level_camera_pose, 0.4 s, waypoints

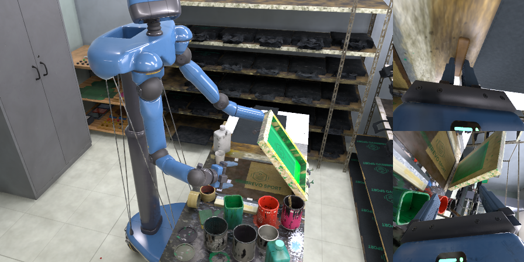R 143 982 1177, 74 39 55, 21 -91 36, 94. L 451 1235 1741, 15 99 -4, 27 0 96, 21. Base. Camera 1255, -1 53 85, 100 2 0
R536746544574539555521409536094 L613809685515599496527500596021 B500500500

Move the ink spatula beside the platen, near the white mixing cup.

L604804678514599493547500588000
